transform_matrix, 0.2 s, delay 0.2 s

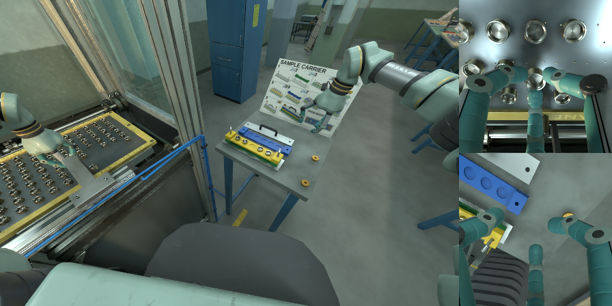R 640 -246 160, 6 13 -99, -48 -86 -14, 48, tips 0 -47 147, 21 12 146, -21 13 146. L 385 669 77, 0 0 -100, 100 2 0, 20, tips 0 18 147, 16 -9 146, -15 -9 146. Base. Head 8 47. Camera 105 13 533, 67 9 -73, 14 -99 0
right matrix: 0.874 -0.483 0.062 0.640 -0.487 -0.864 0.129 -0.246 -0.009 -0.143 -0.990 0.160; gripper: 0.048; thumb: 0.000 -0.047 0.147; index: 0.021 0.012 0.146; middle: -0.021 0.013 0.146
left matrix: -0.023 1.000 -0.001 0.385 1.000 0.023 -0.003 0.669 -0.003 -0.001 -1.000 0.077; gripper: 0.020; thumb: 0.000 0.018 0.147; index: 0.016 -0.009 0.146; middle: -0.015 -0.009 0.146
base: 0.000 0.000 0.000
head: 0.140 0.821

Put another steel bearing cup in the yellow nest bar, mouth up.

right matrix: 0.873 -0.483 0.062 0.640 -0.487 -0.864 0.130 -0.246 -0.009 -0.144 -0.990 0.160
left matrix: -0.031 1.000 -0.003 0.384 1.000 0.031 -0.004 0.669 -0.004 -0.003 -1.000 0.085; gripper: 0.005; thumb: 0.000 0.012 0.144; index: 0.009 -0.006 0.143; middle: -0.009 -0.006 0.144
head: 0.138 0.821
